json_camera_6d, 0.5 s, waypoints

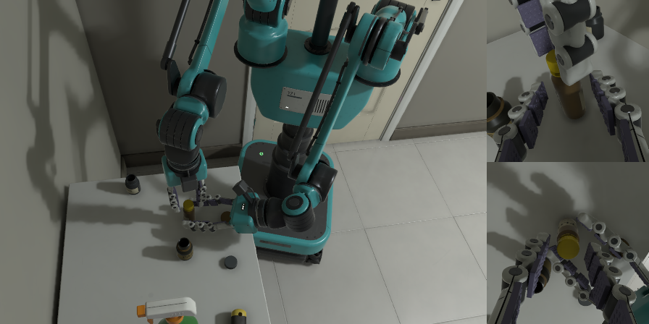R -128 91 962, -6 59 81, 95 -22 23, 42. L -119 123 1002, -93 5 36, 19 -79 59, 50. Camera 934, 6 -59 -80
{"right": {"position": [-0.128, 0.091, 0.962], "rotation": [-0.311, -0.779, 0.544, 0.949, -0.220, 0.227], "gripper": 0.042}, "left": {"position": [-0.119, 0.123, 1.002], "rotation": [-0.309, -0.617, -0.724, 0.185, -0.786, 0.590], "gripper": 0.050}}

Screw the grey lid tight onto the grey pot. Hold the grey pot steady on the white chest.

{"right": {"position": [-0.109, 0.124, 0.901], "rotation": [-0.483, -0.721, 0.496, 0.873, -0.358, 0.330], "gripper": 0.045}, "left": {"position": [-0.074, 0.087, 0.985], "rotation": [-0.326, -0.589, -0.739, 0.097, -0.799, 0.594], "gripper": 0.053}}
